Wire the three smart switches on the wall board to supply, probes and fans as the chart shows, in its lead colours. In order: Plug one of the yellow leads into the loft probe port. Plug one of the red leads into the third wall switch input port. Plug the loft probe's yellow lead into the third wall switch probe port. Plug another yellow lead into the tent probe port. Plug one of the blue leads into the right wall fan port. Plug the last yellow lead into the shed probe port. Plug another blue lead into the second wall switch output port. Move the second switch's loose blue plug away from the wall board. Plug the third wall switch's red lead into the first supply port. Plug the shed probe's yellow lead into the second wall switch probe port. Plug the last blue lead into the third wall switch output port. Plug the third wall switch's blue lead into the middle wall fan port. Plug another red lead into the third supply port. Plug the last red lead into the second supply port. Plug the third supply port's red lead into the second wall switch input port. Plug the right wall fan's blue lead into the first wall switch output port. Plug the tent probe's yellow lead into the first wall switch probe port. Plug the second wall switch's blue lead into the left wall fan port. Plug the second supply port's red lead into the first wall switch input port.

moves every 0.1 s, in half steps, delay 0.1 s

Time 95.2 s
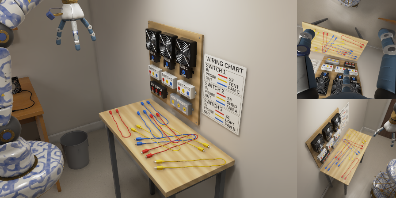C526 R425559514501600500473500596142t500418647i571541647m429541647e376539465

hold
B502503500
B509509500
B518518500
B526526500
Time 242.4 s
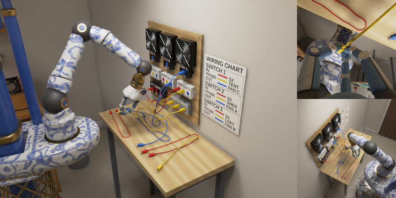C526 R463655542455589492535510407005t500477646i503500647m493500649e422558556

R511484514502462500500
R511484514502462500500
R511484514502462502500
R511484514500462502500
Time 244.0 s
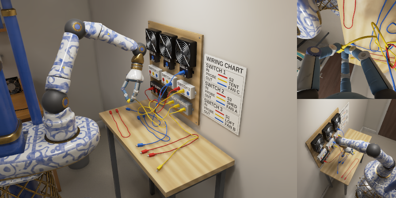C526 R474644554484588456599516497005t500477646i503501647m493500649e414555557

R514490515500462502500
R514490515500462502500
R513490514500462502500
R513492514498462502500
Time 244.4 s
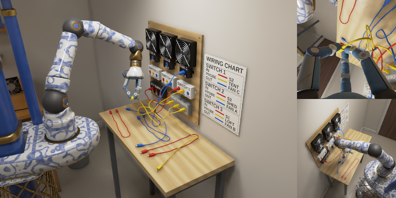C526 R477641558496588453595517525005t500477646i503501647m493500649e412554555

R513492514498462500500
R514492515500462500500e487492497
R514492515500462502500
R516492515498462502500
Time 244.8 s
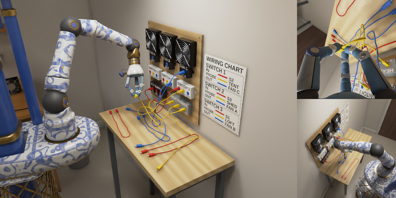C526 R481640561509588453584519551005t500477646i503501647m493500649e409552554

R515494513498462502500
R513494514498462500500
R513494514498462500500
R515492513498462500500
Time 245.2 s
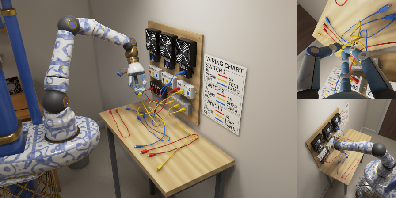C526 R484638564522587456565521573005t500477646i503501647m493500649e408550551

R515494513500462502500
R516496515500462502500
R517494513498462500500
R515496513498462500500
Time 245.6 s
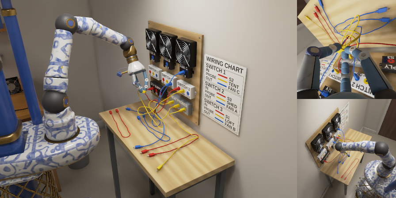C526 R488637567532587464541522589005t500477646i503501647m493500649e407548548

R515496513498462500500
R517496513498462500500
R517498513498462500500
R517498513500462500500
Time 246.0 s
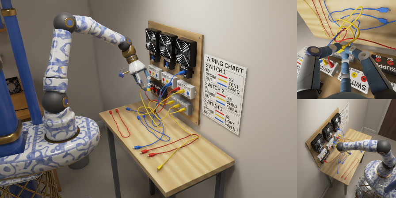C526 R492636571541587473513524596005t500477646i503501647m493500649e407546544

R517498511498462498500
R517498511498462498500
R517500513498462500500
R517502513498462500500
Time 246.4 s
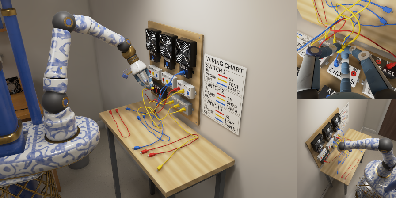C526 R496636574548586484485526595005t500477646i503501647m493500649e408545540

R521502512500462500500
R523504513500462498500
R528506516500464498500t500525487i467482469m538482466
R531510518500474500500
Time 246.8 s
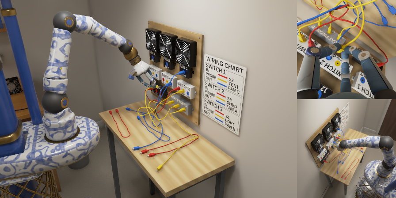C526 R501637577551586498458527587005t500477646i503501647m493500649e411544538

R528512516500486500500
R518508508500494500500t500524488i468482470m537483467
Rt500523488i469483471m536483468
R500498500
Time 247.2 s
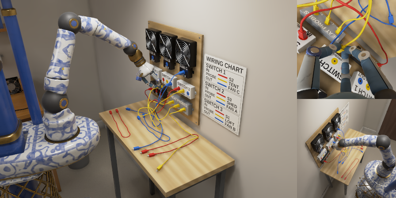C526 R506639580551586502450528582005t500477646i503500647m493500649e414546540

hold
hold
hold
R503488512500494500500
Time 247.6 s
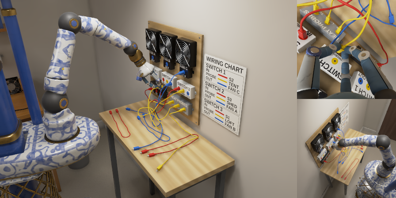C526 R506639580551586502450527582005t500477646i503501647m493500649e414546539

R507478523500488500500
R509482521500490500500e503504505
R511490514500494500500
R510496510500496500500
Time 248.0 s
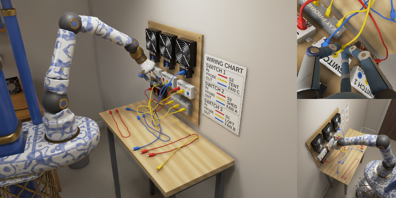C526 R507635585551586506445528578005t500477646i503501647m493500649e415546540

R511498506
R509500502
R507500505
R508500507500500500500
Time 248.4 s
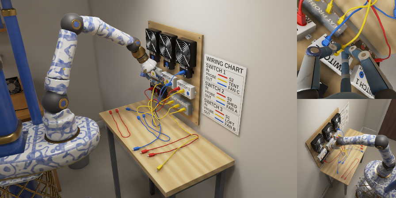C526 R509635586551586506444528578005t500477646i503501647m493500649e417547541

R511500506t500525487i467482469m538482466
R516500507t500528485i464480464m540481461
R519502510t500530482i462479458m543479455
R521502512t500531481i460478455m543478452
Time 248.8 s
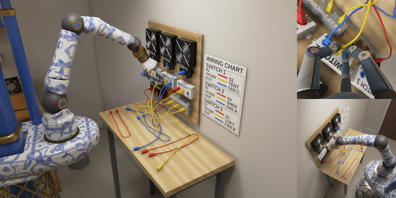C526 R510635586550586505444528578004t500479645i503501647m494500649e418548542

R525504513
R525506513t500529483
R516504507t500522487i472479465m532489465
Rt500508496i487484482m501503504
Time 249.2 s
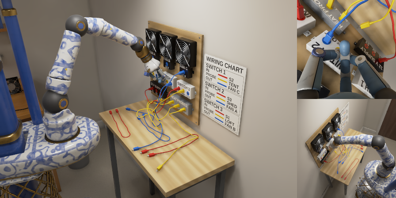C526 R513636588550586505444528578026t500498635i479494630m533479608e420550544

Rt500501500i496491494m485511526
R507496503t500497502i500494500m483512528
Rt500493504i503496503
Rt500491505i506497505m486513518
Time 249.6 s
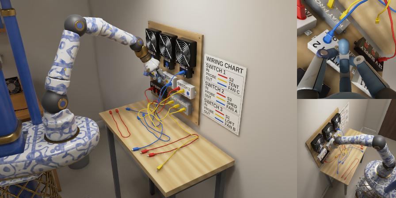C526 R513635588551586506444528578021t500496638i481495633m524480624e419549543

Rt500489505i509499507m485515516
Rt500488505i511500507m484515516
Rm487513512
Rt500496501i506496500m488512508
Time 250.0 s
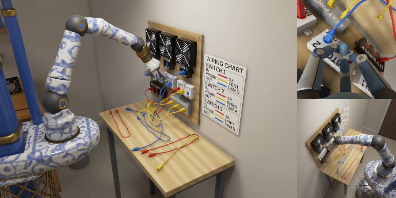C526 R514636588551586506444528578012t500482644i494502644m512488637e420550543

Rt500477506i510500503m484514510
Rt500446502
Rt500451500
Rt500472496
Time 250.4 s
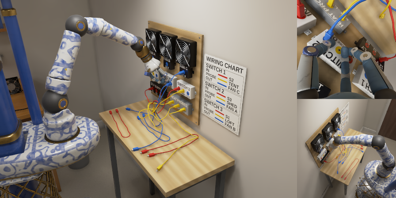C526 R513636590550586507443527578023t500455650i503507648m501495643e420550544

Rt500485497
Rt500494498i499495498
Rt500495499
Rt500498500
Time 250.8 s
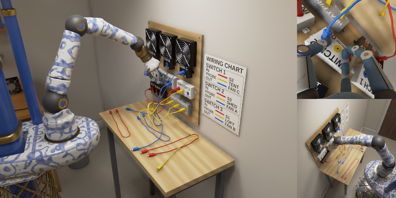C526 R513635589551586506443528578023t500455646i507506649m496499646e420550544

Rt500503500
Rt500504500
Rt500504500
Rt500504500
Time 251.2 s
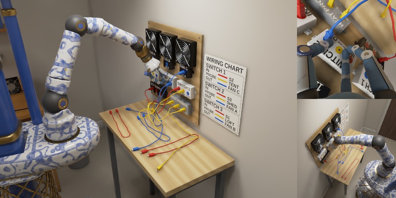C526 R514635588551586506444528578019t500460646i507505649m495500647e420550543

Rt500504501i497497498
Rt500504500
Rt500504500
Rt500505500
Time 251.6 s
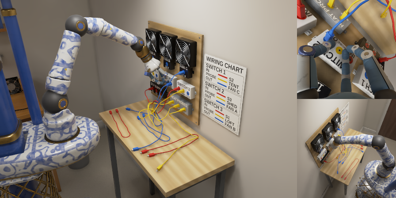C526 R514635588551586506444528578016t500464646i507504649m495500647e420550543

Rt500505500
Rt500505500
Rt500505500m500502500
Rt500505500
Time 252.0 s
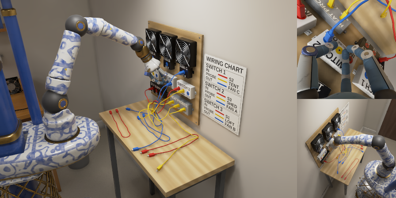C526 R514636588551586506444528578012t500471646i507504649m495500647e420550543

Rt500505500
Rt500505500
Rt500505500
Rt500505500
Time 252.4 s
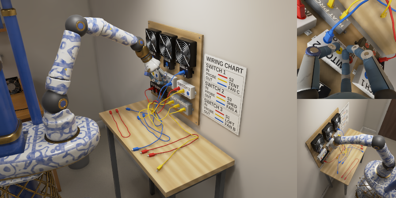C526 R514636588551586506444528578008t500477646i507504648m495500646e420550543

Rt500505500
Rt500505500
Rt500505500
Rt500505500
